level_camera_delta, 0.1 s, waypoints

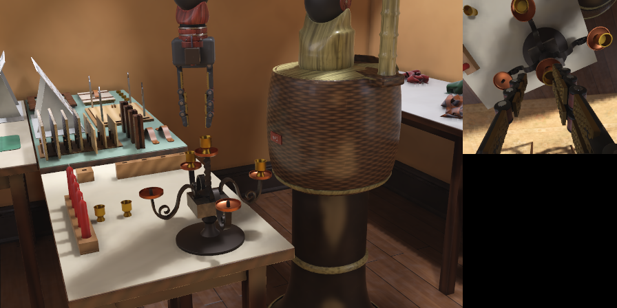R -88 311 1193, 0 100 0, 100 0 -2, 39. Base. Camera 1378, -1 32 95, 100 3 0

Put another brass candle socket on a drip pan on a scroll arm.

R390530560500500499505 B501500500
